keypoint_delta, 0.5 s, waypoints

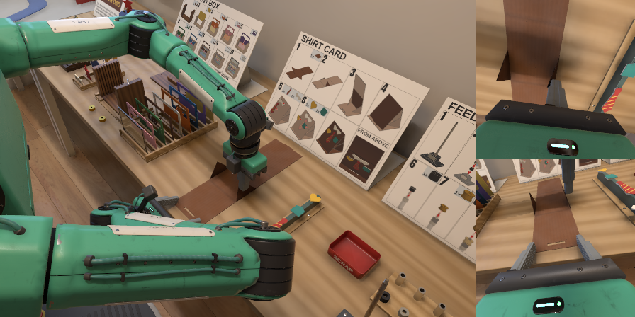R -129 735 592, 66 47 58, 66 0 -75, 85. L 20 702 653, 0 100 0, 66 0 -75, 0. Base. Camera 751, 1 68 73, 100 -1 0

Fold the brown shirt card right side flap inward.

R502508501497509496497508496 L487530517501500497495499504 B500500500
